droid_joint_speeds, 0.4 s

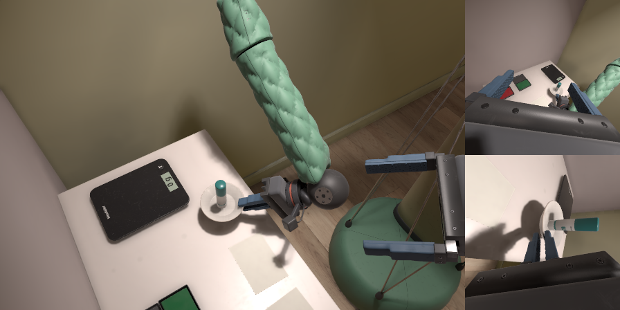R joints 76 30 -125 110 -160 101 52, 686 -189 58, 65 -54 -53, 41 -34 85, 10. L joints 80 59 -90 136 26 -38 -119, 672 74 440, 66 -64 -39, -70 -71 0, 110. Torso joints 902. Camera 951 182 858, -32 -51 -80, -85 52 0

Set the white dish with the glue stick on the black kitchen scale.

[0.06, 0.09, 0.01, -0.16, 0.00, -0.20, -0.10, 1.00, 0.00, 0.00, 0.00, 0.00, 0.00, 0.00, 0.00, 0.00, 0.000]
